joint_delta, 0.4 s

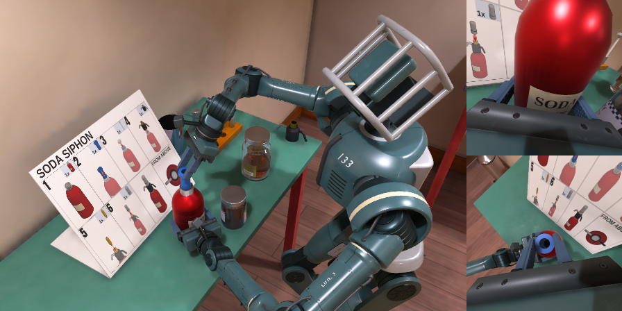R joints 93 26 -73 101 70 -88 -129, 526 -32 1083, 50 20 -84, 38 -93 0, 34. L joints 58 33 -89 91 -139 -6 22, 531 -41 880, 45 -88 -17, -89 -46 0, 93. Torso joints 369. Base. Camera 425 846 1914, -3 -75 -66, -100 4 0

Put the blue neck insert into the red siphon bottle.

R468510481520469524512492 L500500500499500499500483 B500500500
